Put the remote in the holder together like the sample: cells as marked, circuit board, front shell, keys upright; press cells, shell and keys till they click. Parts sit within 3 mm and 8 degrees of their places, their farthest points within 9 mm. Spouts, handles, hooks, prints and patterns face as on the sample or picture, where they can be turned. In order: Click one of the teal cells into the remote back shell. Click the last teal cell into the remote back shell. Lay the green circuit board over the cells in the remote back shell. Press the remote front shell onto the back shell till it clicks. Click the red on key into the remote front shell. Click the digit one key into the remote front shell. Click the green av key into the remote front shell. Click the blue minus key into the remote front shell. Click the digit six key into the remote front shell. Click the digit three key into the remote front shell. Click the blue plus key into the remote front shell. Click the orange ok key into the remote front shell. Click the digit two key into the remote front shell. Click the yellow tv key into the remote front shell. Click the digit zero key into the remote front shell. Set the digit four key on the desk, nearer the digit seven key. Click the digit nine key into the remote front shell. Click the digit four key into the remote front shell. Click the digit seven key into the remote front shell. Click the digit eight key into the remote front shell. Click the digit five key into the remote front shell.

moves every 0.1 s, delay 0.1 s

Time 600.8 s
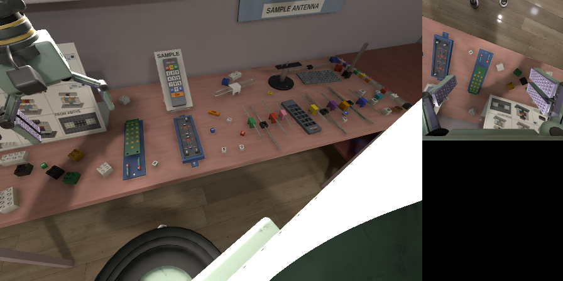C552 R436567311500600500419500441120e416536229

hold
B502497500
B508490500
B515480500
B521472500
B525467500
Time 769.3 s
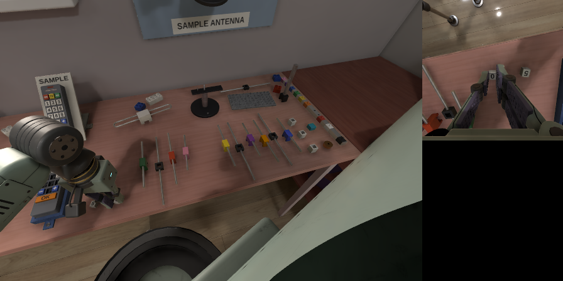C552 R437622294500600500400500493013e410573209

R499474500500497500500
R496467500500493500500
R490473501500479500500
R483486502500464500500
R479496502500457500500e509477493
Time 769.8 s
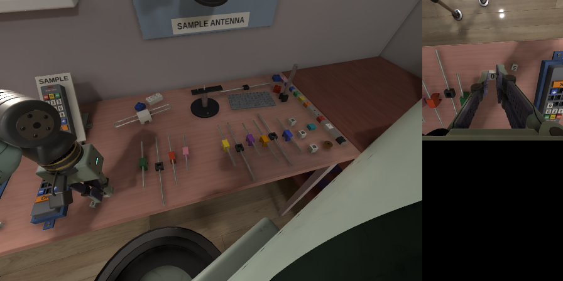C552 R432609295500600500410500456013e411565208

R479499502500455500500e509478493
R480500502500456500500
R479500502500454500500
R479500502500454500500
R479499502500455501500
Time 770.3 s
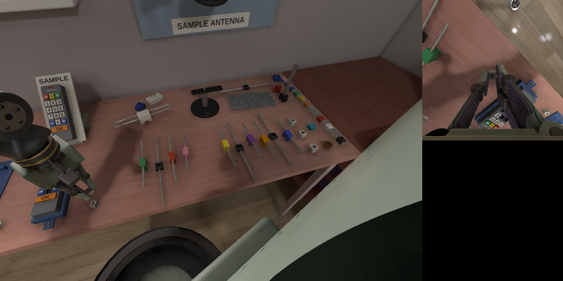C552 R422609295501600500463500407013e415555206

R479500502500455501500
R479500502500456501500e502493501
R479500502501455500500e499501501
R480500502501456500500e500498503
R480500502500455500500e500496503
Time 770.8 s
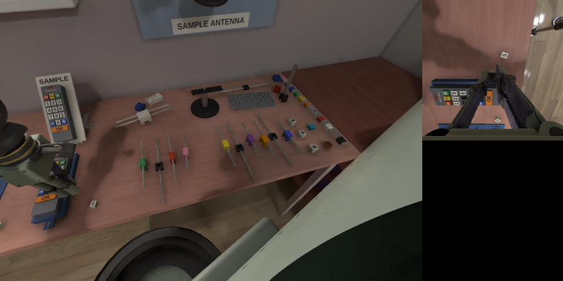C552 R410609297500600500551500414013e416551206

R480500502500455501500e498502503
R479500502500455501500e498500504
R479500502500455500500e500495505
R479499502500455500500e497502505
R480500502500456501500e496504505
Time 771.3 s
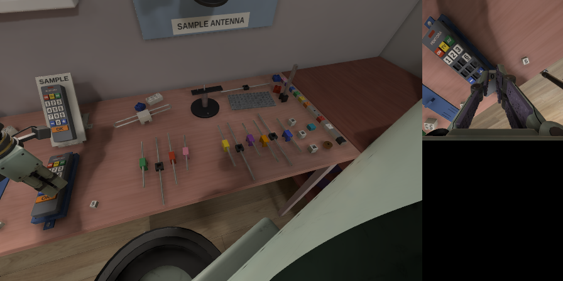C552 R400609297500600500596500471013e415551208

R480501502500456501500
R482503502500460500500e499498505
R488507501500473500500e496509503
R494510501500487500500e494516500
R499507500
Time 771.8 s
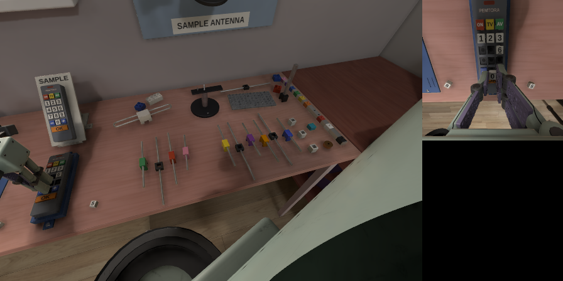C552 R393611298500600500596500528013e413554210

R500503500
hold
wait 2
R500502500
R500503500
R500504501
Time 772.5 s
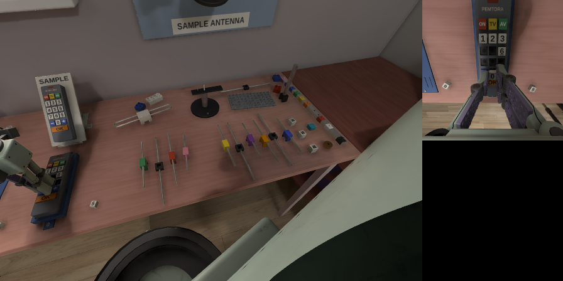C552 R392613298500600500596500528013e413555210

R500504500
R500504500
R500503500
R500502500
hold
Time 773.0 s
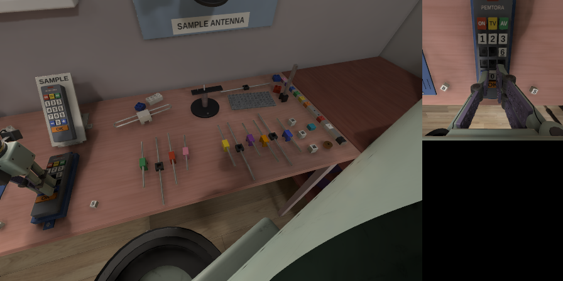C552 R392615298500600500596500528013e413556210

hold
hold
R500500500500500500510
R500500500500500500506
hold
hold
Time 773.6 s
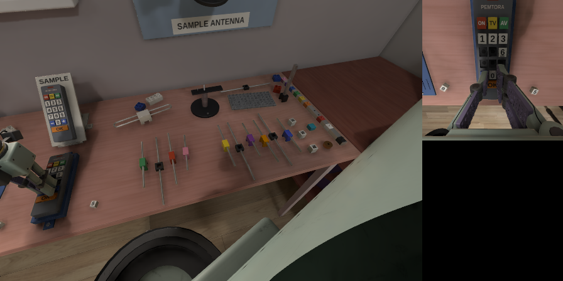C552 R392615298500600500596500528019e413556210

R500499500
R500497499
R500497499
R500498499
R500499500
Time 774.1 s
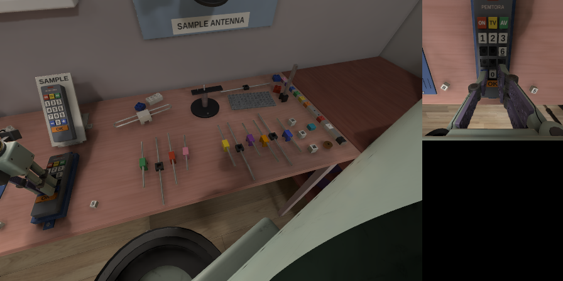C552 R392614298500600500596500528019e413556210

R500499500500500500481
hold
hold
hold
hold
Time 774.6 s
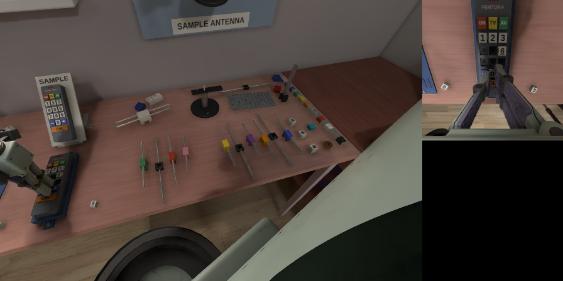C552 R392614298500600500596500528000e413555210

hold
R500502500
R500504500
R500506500
R500507500
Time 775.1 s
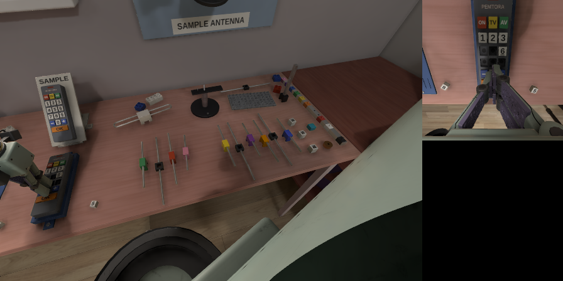C552 R392615298500600500596500528000e413556210

R500507500
R500509500
R500509500
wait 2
R500503500
R500496500
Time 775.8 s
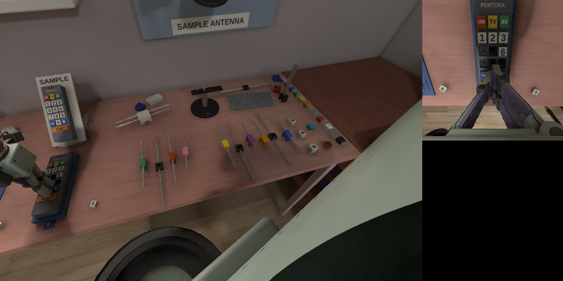C552 R392616298500600500596500528000e412556210

R500490500
R501483500
R506475501500503500500
R515469503500508500526
R535477505500517500500
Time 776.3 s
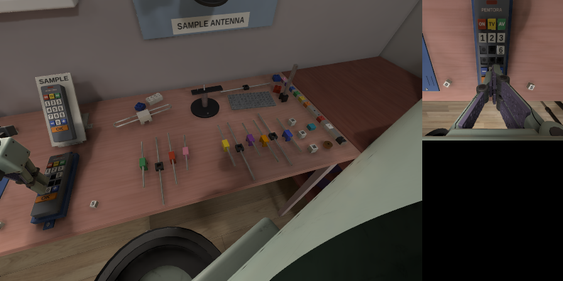C552 R394607298500600500597500525000e414552210

R554491508500525500500
R563499509500530500500
R565501509500531499500
R565501509499531499500
R564501510499531499500
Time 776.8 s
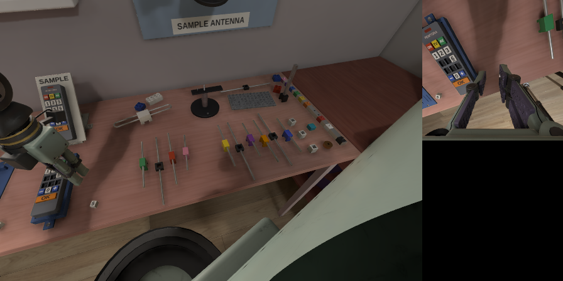C552 R423603303499600500597501477026e413551214

R566500510500532499500
R565500509500531499500
R565500509500531499500
R563501510500530499500
R555501508500526499500
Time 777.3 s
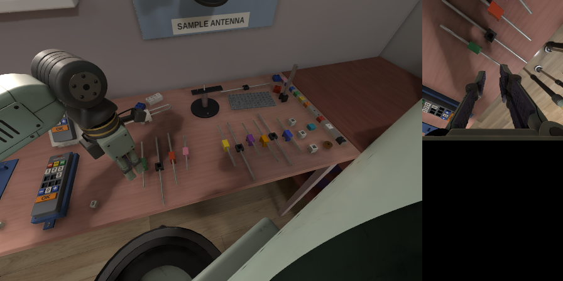C552 R461603308499600500565501424026e409548235

R545500506500522499500
R532500505500516499500
R519500504500509499500
R509500502500504499500
hold
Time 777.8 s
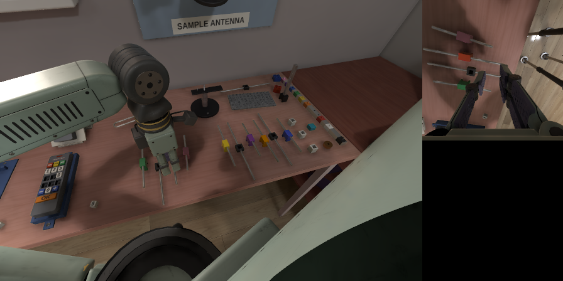C552 R476603311499600500544500410026e409546250

hold
hold
hold
B501501500
B501503500
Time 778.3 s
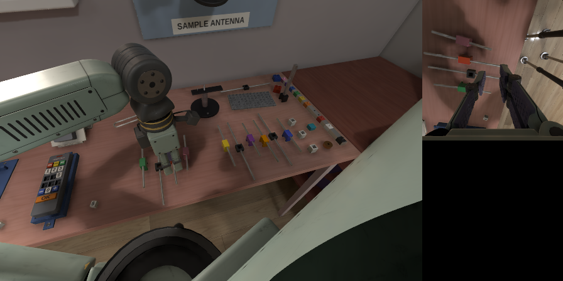C552 R476603311500600500544500410026e409546250

B502505500
B502507500
B503509500
B504511500
B505512500
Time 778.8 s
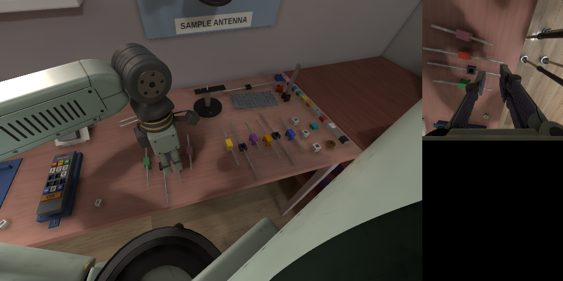C552 R476603311500600500544500410026e410546250

B505513500
B505515500
B506517500
B507519500
B508520500
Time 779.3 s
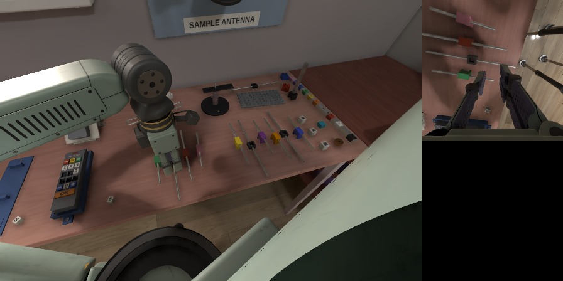C552 R476603311500600500544500410026e410546250

B508522500
B508523500
B509525500
B510526499
B511528499
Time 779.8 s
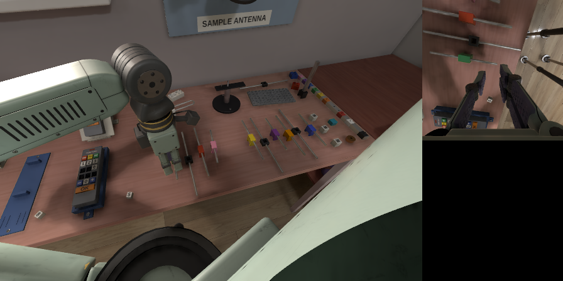C552 R476603311500600500544500410026e409546250

B511529500
B511531500
B511532500
B512533500
B513534500
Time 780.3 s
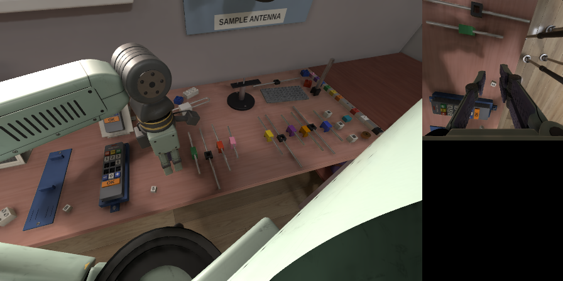C552 R476603311500600500544500410026e409546250

B513535500
B514536500
B514537500
B515539500
B514540500
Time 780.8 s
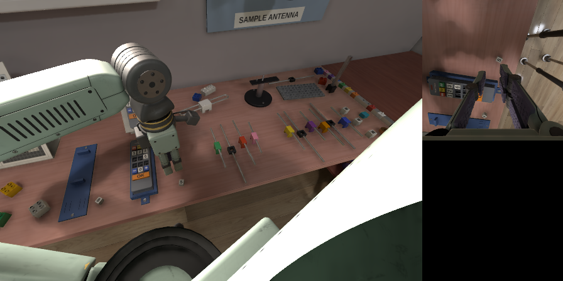C552 R476603311500600500544500410026e412546251

B515541500
B516543499
B516542499
B516543500
B516544500
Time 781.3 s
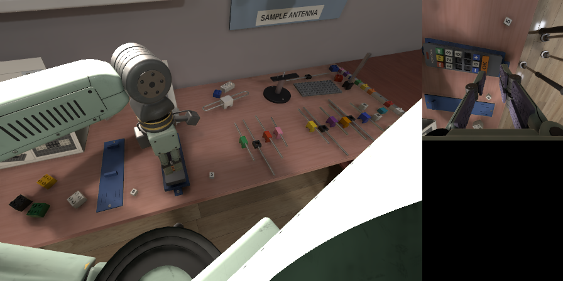C552 R476603311500600500544500410026e412546251

B516544500
B517545500
B517547500
B517547500
B517546499
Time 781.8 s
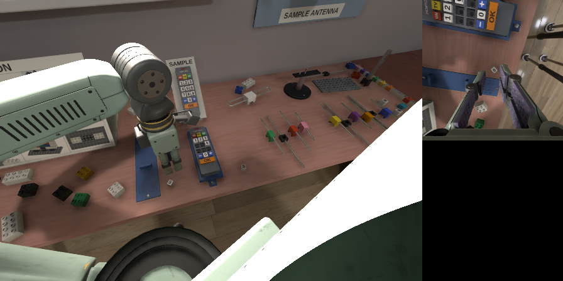C552 R476603311500600500544500410026e412546251

R501500500 B518548499
B518548500
B518547500
B518548500
B517547500
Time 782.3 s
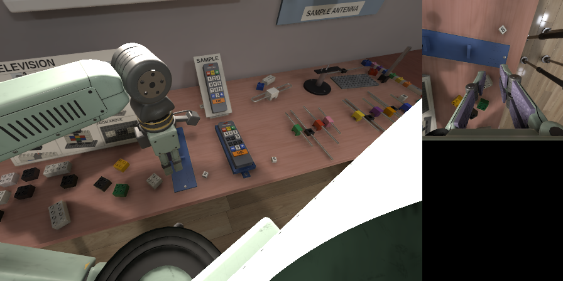C552 R476603311500600500544500410026e412546251

B518549500
B518548500
B518548499
B518548499
B517548500
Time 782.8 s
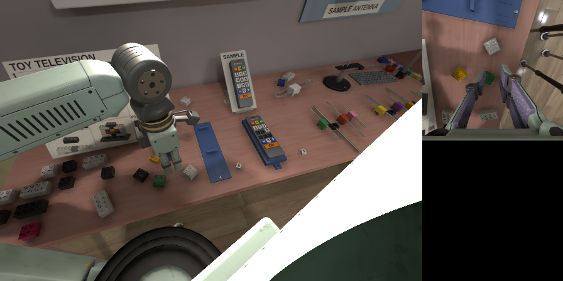C552 R476603311500600500544500410026e409546250

B517548500
B518548500
B518547500
B517546500
B517546500
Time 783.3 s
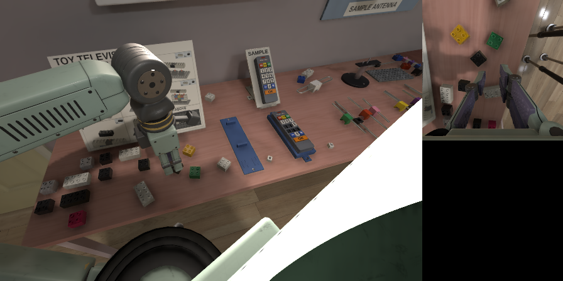C552 R476603311500600500544500410026e409546250

B516545500
B517545499
B516543499
B516543500
B515542500
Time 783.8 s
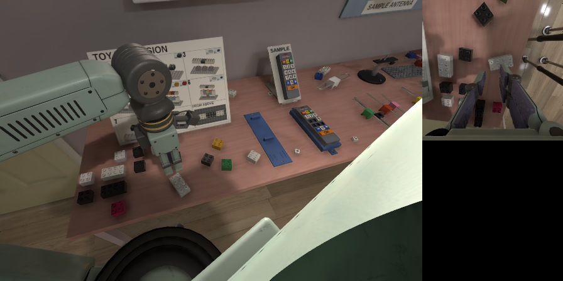C552 R476603311500600500544500410026e409546250

B515541500
B515541500
B515539500
B514538500
B514538500
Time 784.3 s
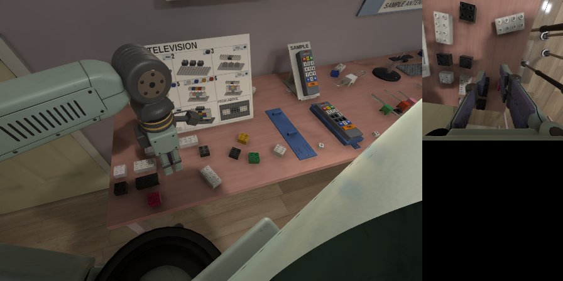C552 R476603311500600500544500410026e409546250

B514537500
B513535500
B513534499
B512533499
B512532500
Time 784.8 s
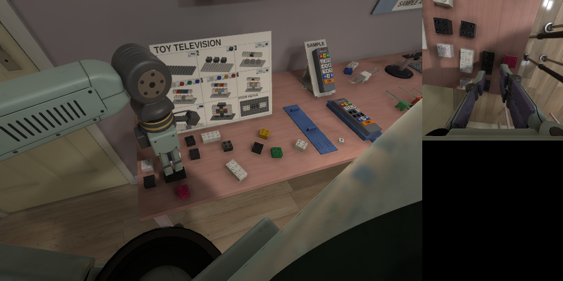C552 R476603311500600500544500410026e411546251

B511530500
B511529500
B510528500
B509526500
B509525500
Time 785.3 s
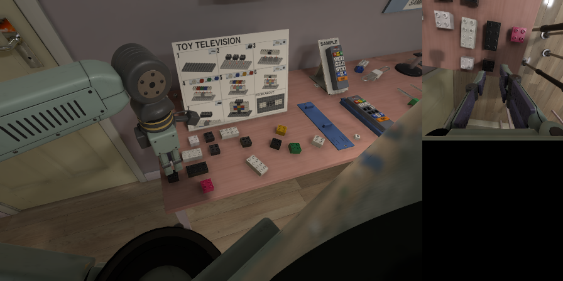C552 R476603311500600500544500410026e409546250

B509523500
B508521500
B507520500
B507518500
B506517500
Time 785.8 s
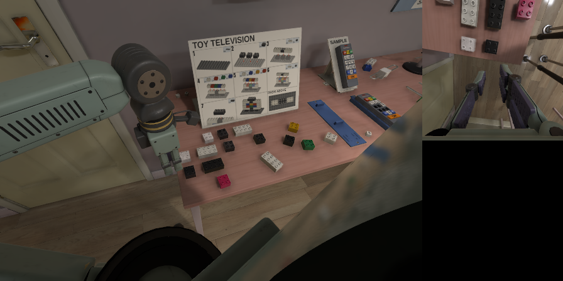C552 R476603311500600500544500410026e409546250

B506515500
B505514500
B504512500
B504510500
B503508500
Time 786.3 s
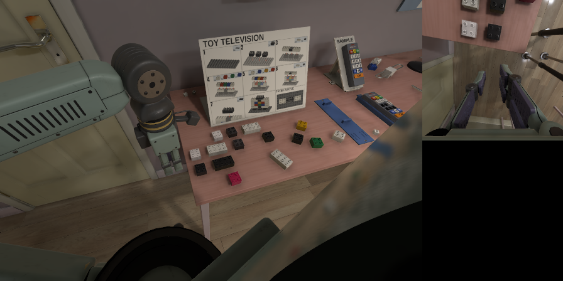C552 R476603311500600500544500410026e410546250

B503506500
B502505500
hold
B500502500
hold
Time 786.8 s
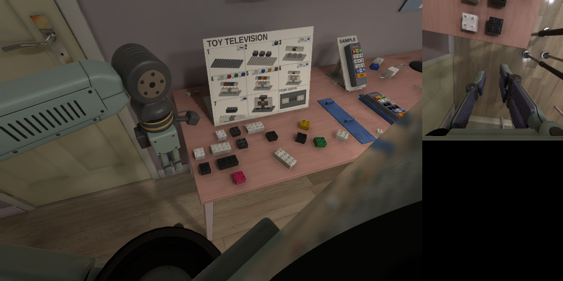C552 R476603311500600500544500410026e409546250

hold
hold
hold
B500501499
B501503496
B504506490
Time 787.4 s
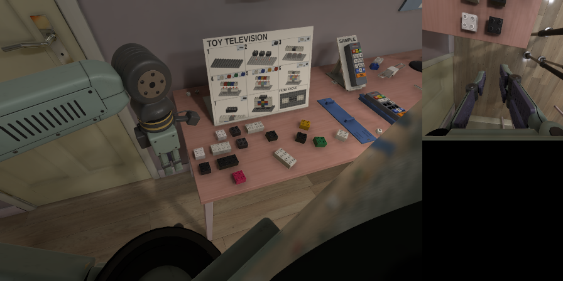C552 R476603311500600500544500410026e409546250

B506511483
B508515477
B510519471
B512522465
B515525459
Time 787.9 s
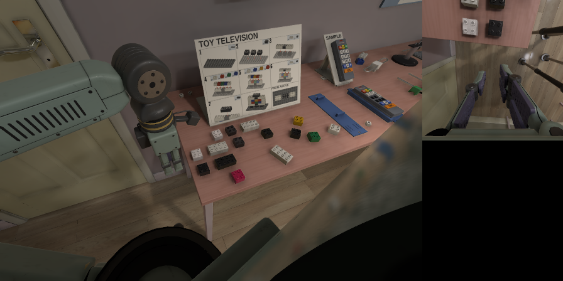C552 R476603311500600500544500410026e409546250

B516528455
B518531450
B520534445
B521536441
B522538438
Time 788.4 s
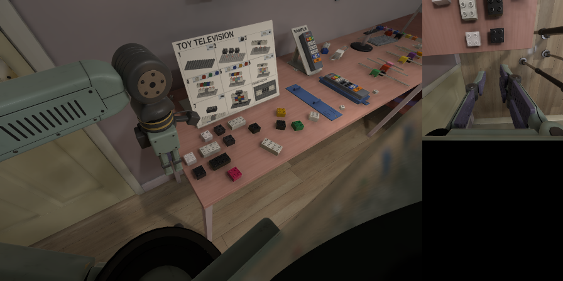C552 R476603311499600500544500410026e410546248

B524541434
B525542433
B526543430
B526543430
B526543430
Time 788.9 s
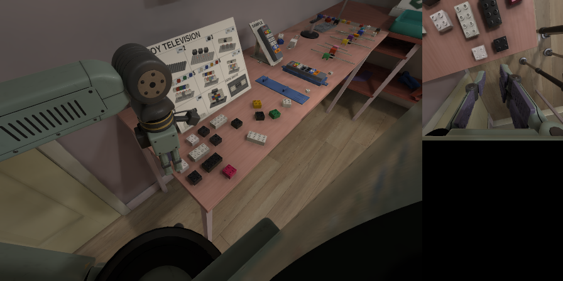C552 R476603311500600500544500410026e409546250

B527544429
B526543430
B526543430
B525542432
B525541433
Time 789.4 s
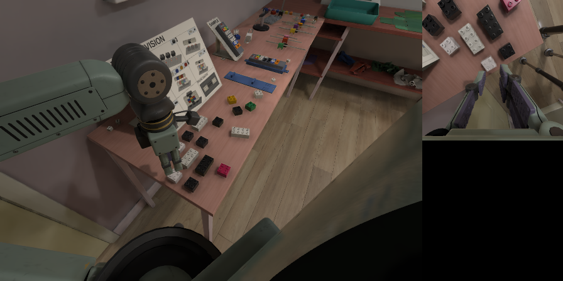C552 R476603311499600500544500410026e409546250

B523538438
B522537440
B521535443
B519533447
B516529453
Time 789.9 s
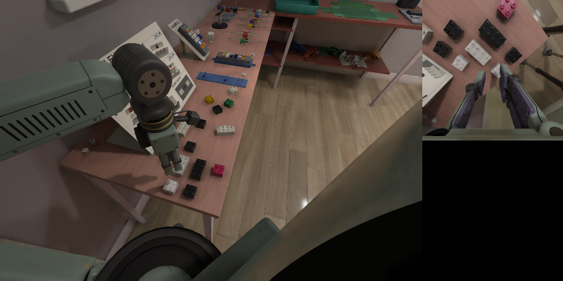C552 R476603311500600500544500410026e409546250

B515527457
B513524462
B511520468
B509516474
B507512480
